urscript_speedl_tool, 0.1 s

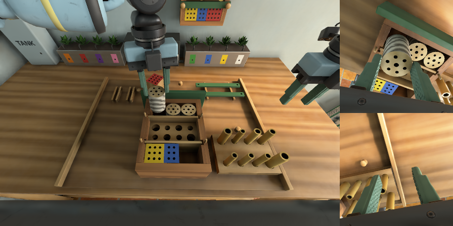R 341 271 250, 0 100 0, 100 0 -2, 49. L -38 261 280, 3 99 -14, 98 0 21, 47. Base. Head 0 53. Camera 436, 0 80 60, 100 0 0

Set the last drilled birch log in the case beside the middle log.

speedl(in_tool([0.000, 0.000, 0.000, 0.00, 0.00, 0.00]), a=5) # right
rq_move(142) # right
speedl(in_tool([0.005, -0.004, 0.027, 0.00, 0.00, 0.00]), a=5) # left
rq_move(150) # left
set_base([0.000, 0.000, 0.00])
set_head([0.00, 0.00])
